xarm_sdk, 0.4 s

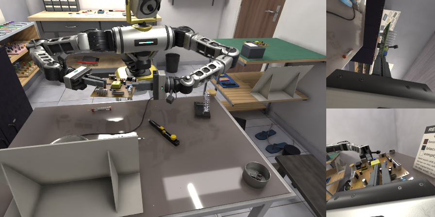R 348 -240 920, 55 83 -8, 83 -55 0, 8. L 367 -119 899, -24 -97 0, 0 0 100, 1. Base. Camera 1014 -243 1242, -77 29 -57, 34 94 3
right.set_servo_cartesian([348.1, -239.6, 919.7, 177.8, -85.4, 58.6])
right.set_gripper_position(65)
left.set_servo_cartesian([366.7, -119.2, 899.0, 90.2, -0.2, -13.9])
left.set_gripper_position(7)
base.move(0.0, 0.0, 0.0)

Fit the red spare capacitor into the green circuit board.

right.set_servo_cartesian([348.1, -239.7, 922.4, 177.5, -85.3, 58.9])
right.set_gripper_position(181)
left.set_servo_cartesian([366.4, -119.3, 899.9, 89.7, -0.1, -13.9])
left.set_gripper_position(0)
